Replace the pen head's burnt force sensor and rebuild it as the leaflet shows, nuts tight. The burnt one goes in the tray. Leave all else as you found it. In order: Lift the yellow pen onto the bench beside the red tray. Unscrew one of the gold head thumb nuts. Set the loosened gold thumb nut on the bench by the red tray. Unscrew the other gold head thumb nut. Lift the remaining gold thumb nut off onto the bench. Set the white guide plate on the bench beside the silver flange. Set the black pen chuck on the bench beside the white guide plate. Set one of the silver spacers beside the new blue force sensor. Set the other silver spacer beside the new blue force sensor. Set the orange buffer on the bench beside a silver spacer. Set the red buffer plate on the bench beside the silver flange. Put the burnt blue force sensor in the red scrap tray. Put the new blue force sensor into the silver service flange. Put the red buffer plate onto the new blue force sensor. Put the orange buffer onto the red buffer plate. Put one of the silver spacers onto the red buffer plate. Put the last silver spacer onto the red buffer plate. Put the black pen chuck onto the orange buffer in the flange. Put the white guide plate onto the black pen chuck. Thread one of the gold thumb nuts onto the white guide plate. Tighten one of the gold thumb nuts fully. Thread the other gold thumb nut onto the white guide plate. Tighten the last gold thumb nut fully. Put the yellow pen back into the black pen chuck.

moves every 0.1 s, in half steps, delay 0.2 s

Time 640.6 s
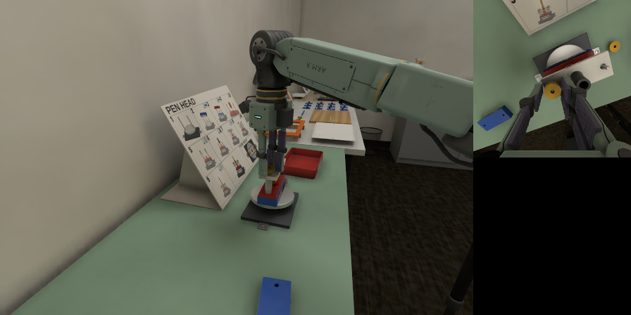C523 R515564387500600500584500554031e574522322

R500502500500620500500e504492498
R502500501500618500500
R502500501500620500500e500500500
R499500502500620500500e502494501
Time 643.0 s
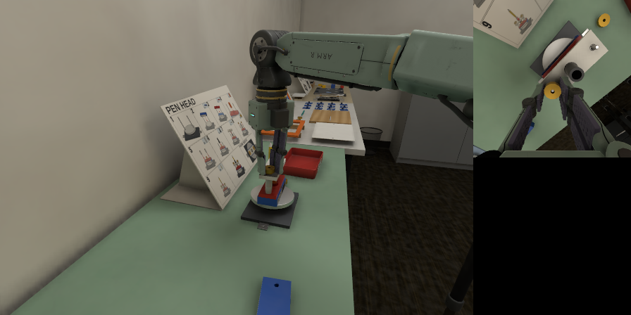C523 R515564387500600500581500558025e577513323

R502500501502378501500e500504497
R502500501502380501500e501506496
R502500501500382500500e498506499
R502500501500380500500
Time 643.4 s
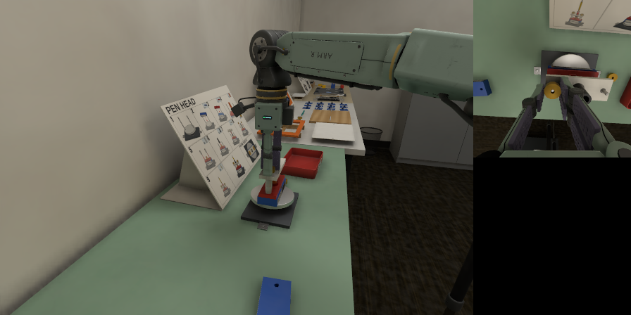C523 R515564387500600500505500600025e577513323

R502500501500380500500e501500498
R502500501500378500500e501500498
R502500501502382501500e497508498
R502500501502380501500
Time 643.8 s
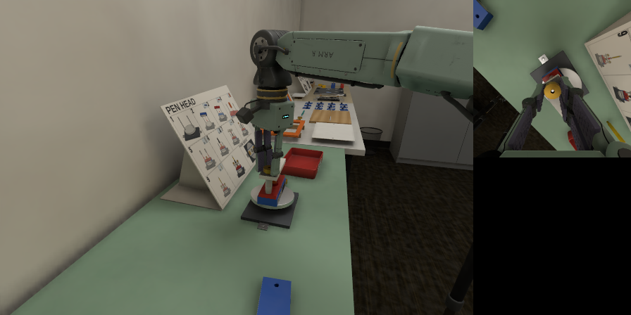C523 R515564387500600500425500566025e577513323

R500500503500380500500e506482505
R500500503500388500500
R502500501500430500500
hold
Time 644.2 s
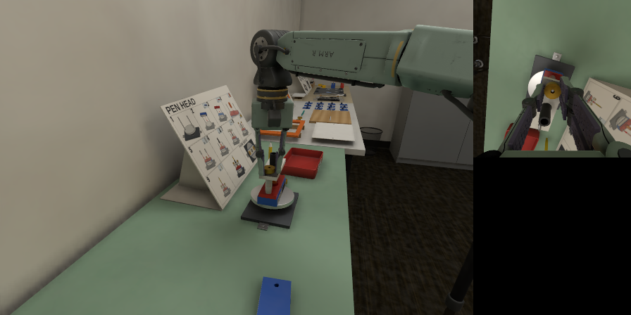C523 R515564387500600500401500484025e578510323

R500500500
R500500500500500500500
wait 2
R500500500500500500510
R500500500500500500506
